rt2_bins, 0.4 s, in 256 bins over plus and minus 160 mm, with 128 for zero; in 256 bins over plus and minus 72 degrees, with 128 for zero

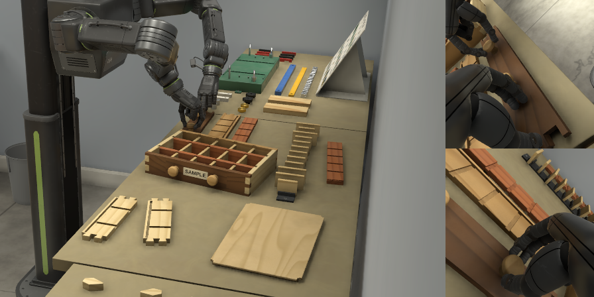R 382 -51 35, 1 0 -100, 100 7 0, 21, tips 13 22 105, 20 56 105, 5 55 106, -9 36 47, -18 35 43. L 379 120 25, 1 6 -100, 0 100 6, 39, tips 13 -13 105, 20 -65 105, 5 -65 105, -8 -34 55, -18 -32 50. Base. Camera 883 -1866 720, -20 91 -38, 97 23 4

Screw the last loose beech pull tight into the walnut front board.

0 127 127 127 128 129 204 165 129 123 128 128 132 128 127 133 128 128 128 128 128 128 128 128 128 128 128 128 128 129 128 128 128 128 128 128 128 128 128 128 128 128 128 128 128 128 128 128
